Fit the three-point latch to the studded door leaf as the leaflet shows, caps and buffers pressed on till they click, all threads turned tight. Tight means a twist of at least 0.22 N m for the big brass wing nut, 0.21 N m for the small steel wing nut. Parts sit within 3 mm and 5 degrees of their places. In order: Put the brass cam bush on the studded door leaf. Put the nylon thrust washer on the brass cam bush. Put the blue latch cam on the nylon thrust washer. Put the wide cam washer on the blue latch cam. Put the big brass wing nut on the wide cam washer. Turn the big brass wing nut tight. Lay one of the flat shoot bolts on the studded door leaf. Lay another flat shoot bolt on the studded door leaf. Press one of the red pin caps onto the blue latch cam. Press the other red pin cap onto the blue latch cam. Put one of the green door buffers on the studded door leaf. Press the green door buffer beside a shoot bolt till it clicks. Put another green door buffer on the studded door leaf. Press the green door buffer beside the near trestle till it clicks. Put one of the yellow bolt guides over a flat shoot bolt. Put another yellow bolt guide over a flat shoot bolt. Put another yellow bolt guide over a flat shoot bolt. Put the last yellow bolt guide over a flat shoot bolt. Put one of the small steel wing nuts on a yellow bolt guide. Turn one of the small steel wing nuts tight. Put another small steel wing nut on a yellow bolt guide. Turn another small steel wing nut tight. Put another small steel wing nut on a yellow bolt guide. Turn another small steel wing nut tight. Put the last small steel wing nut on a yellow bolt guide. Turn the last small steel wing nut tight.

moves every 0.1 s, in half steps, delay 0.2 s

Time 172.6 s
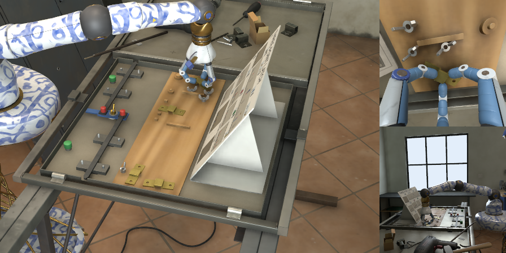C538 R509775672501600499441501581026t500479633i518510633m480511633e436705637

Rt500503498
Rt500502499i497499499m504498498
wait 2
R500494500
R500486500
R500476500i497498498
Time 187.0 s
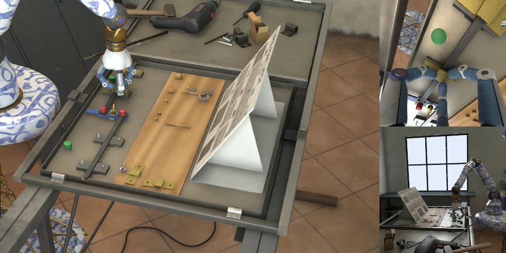C538 R445774658498600496597501474024t500480632i517510632m483510633e395655632

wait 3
R498500500
Rt500502499i497498498m503498498
Rt500501500i499500500m501500500
Rt500499500i501500500m499500500
Rt500498500i502501500m498501500
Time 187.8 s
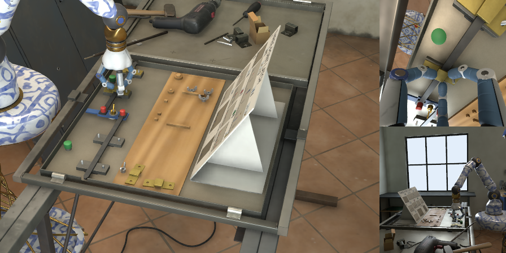C538 R445774658498600496597501474024t500480631i518510632m483510632e395655632

Rt500497500i503501500m497501500
Rt500496500i503502500m497502500
Ri503502500m496502500
Rt500498501m497502500
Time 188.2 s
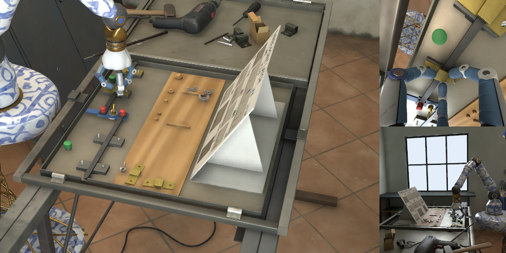C538 R444774658498600496597501474028t500477632i520511632m481511633e395655632

Rt500499501
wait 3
R500492500m501500500
R500484500
R500476500
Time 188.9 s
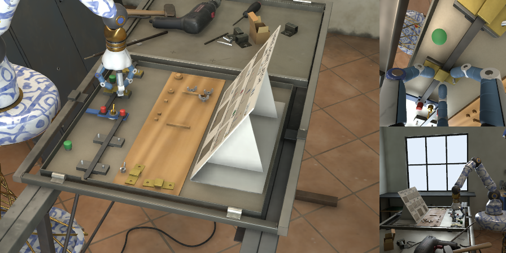C538 R444774658498600496597501474035t500474633i522512632m478513633e394654632

R500472496500502500500
R503472482500508500500
R508478462500516500500
R513488433500528500500
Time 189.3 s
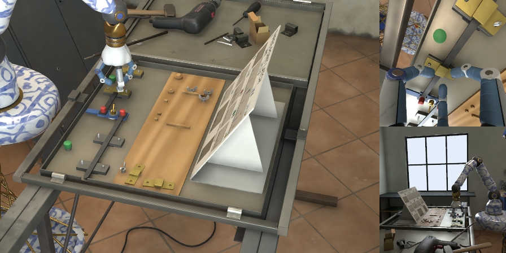C538 R444769657498600496596501473034t500474633i522512632m479513633e392653633

R518494413500538500500
R523498393500546500500
R525500379500550498500
R524500371500554498500
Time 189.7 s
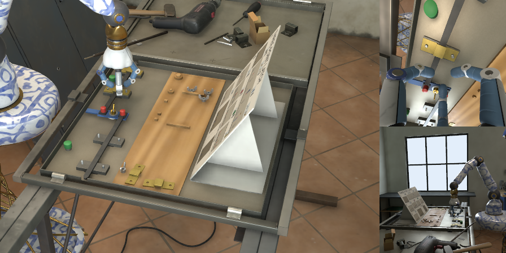C538 R447766645498600497590501456034t500474633i522512632m479513633e389652630

R524498369500556498500
R524500371500554500500
R526500371498554498500e516522451
R526500371498554498500
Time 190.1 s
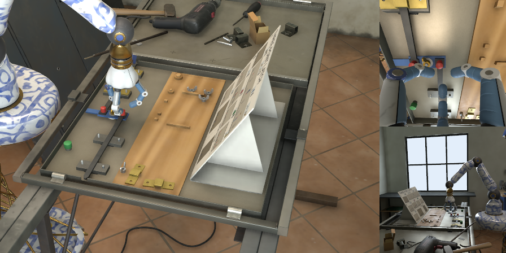C538 R452766620498600499567501426034t500474633i522512632m479513633e390654622

R526498371498556498500
R526498371498556498500
R524498373498554498500
R523500385498554498500
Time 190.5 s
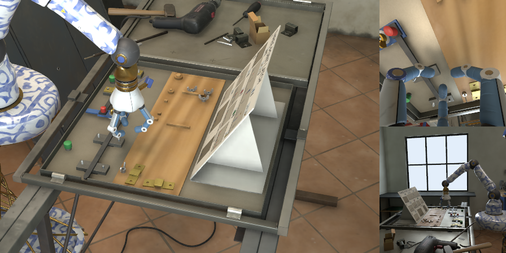C538 R458766593498600500533501406034t500474633i522512632m479513633e394660612

R522502401498554498500
R517508425498550498500
R512516447496542498500
R507520474496532498500
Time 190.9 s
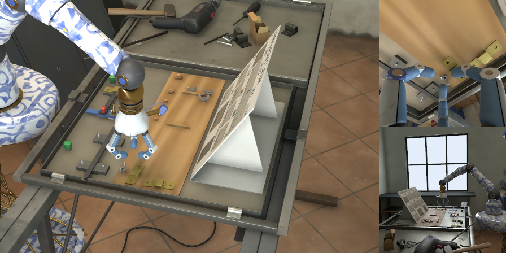C538 R462766569499600501494501400034t500474633i522512632m479513633e399668603

R504518492498522498500
R500508500500512498500
hold
hold
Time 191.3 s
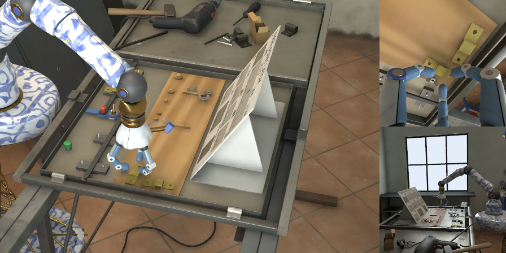C538 R464769562499600500470499405034t500474633i522512632m479513633e402672601

hold
hold
R498506502
R496514502
R496522502
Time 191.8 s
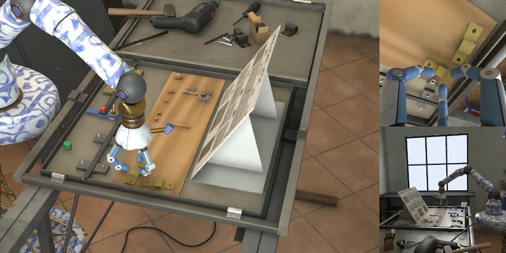C538 R464769562500600500468500405034t500474633i522512632m479513633e402672601

R498522500
R498520500
R498516500
hold
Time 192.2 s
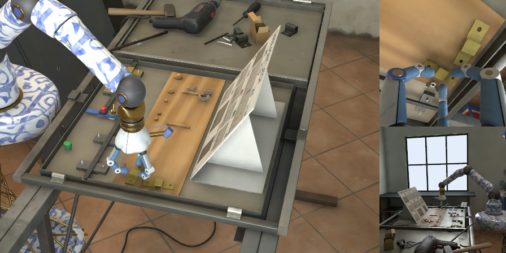C538 R463773562500600500468500405034t500474633i522512632m479513633e403673600

R500502500
Re496502494
hold
hold
